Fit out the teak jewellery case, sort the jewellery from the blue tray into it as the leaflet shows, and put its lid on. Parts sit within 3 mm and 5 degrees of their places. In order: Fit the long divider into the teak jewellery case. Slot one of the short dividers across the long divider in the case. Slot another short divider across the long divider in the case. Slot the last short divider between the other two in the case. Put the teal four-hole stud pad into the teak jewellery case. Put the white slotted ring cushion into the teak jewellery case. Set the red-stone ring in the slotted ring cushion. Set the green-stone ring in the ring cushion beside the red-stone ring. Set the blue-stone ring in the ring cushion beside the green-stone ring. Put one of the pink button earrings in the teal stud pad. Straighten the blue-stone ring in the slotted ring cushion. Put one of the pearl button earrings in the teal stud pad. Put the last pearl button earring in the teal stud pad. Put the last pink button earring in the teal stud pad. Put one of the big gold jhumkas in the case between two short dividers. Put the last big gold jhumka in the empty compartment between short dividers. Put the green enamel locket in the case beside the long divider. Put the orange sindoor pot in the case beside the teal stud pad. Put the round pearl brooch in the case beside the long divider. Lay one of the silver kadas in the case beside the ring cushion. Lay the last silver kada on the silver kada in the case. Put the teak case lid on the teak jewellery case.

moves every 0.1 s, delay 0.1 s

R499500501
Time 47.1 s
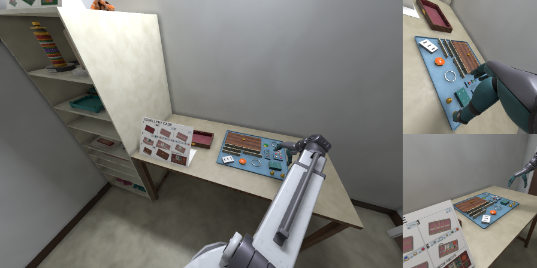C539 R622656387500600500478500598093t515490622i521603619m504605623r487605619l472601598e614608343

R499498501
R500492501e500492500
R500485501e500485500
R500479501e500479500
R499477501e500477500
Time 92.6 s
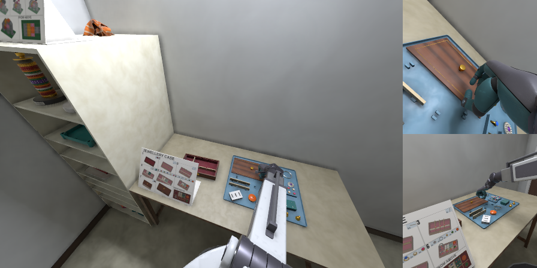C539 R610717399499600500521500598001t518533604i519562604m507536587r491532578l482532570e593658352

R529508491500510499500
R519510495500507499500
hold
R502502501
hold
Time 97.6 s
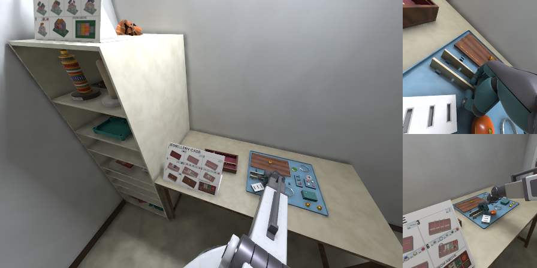C539 R615729394499600499533501594001t518533604i519562604m507536587r491532578l482532570e596668349

Rt500503500i500497499
Rt500505500i500495499
hold
Ri501496499
Rt500502500i501496499
Ri501496499
Rt500499500i499500500
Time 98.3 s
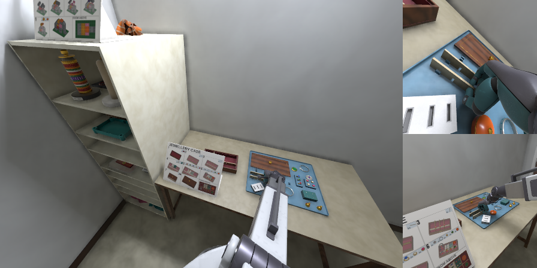C539 R615729394499600499533501594000t518538604i519556603m507536587r491532578l482532570e596668349

Rt501505496i501495497m500499498r500499498l501500499
Rt501511492i502490493m500498496r500499496l501499496
Rt502516489i503486489m500498496l502499496
Rt502514491m500498496r500499496l502499496
Rt502517490i503486490m500498496r500499496l502500496
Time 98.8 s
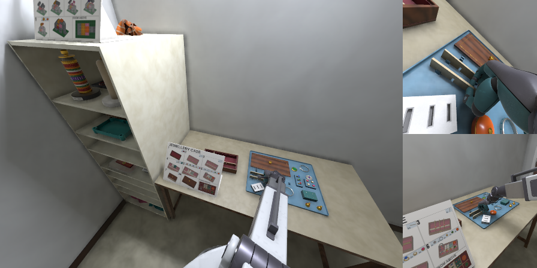C539 R615729394499600499533501594000t518539603i520554602m507535584r491531576l482532568e596668349

Rm500498496r500499496l501500496
Rm500499496r500499496l501499496
Rt502517489m500499496r500499496l500499496
R500498501m500499496r500499496l500500496
R500495501m500499496r500499496
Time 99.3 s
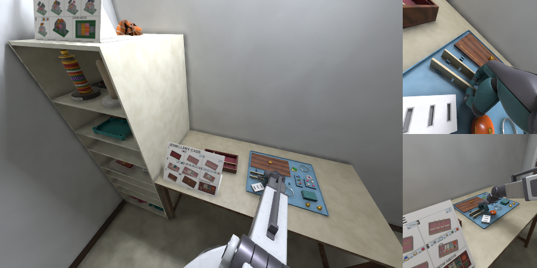C539 R615729394499600499533501594000t518539603i520553602m507533578r492529571l484531561e596668349

R499487502t502517488m500499496r500500496l500501498
R499478502r500500496
R494470505500496500500m500500497
R485465512499489500500
R475471520499482500500m500501498r500500497
